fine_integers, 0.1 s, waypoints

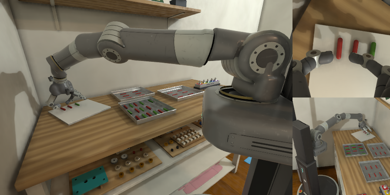R 937 -52 43, 40 -16 -90, -19 -98 10, 30, tips 0 -28 158, 30 125 157, 0 25 161, -30 125 157. Base. Camera 177 454 332, 37 -87 -32, -92 -38 -3
93738,-5226,4260,29297,-2449,6380,2971,0,-2771,15819,3034,12473,15685,0,2530,16050,-3034,12480,15685,0,0,0

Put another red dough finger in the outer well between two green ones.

93738,-5226,2760,29295,-2430,6391,1990,0,-2271,15819,3034,12501,15729,0,2030,16050,-3034,12516,15708,29,0,-6
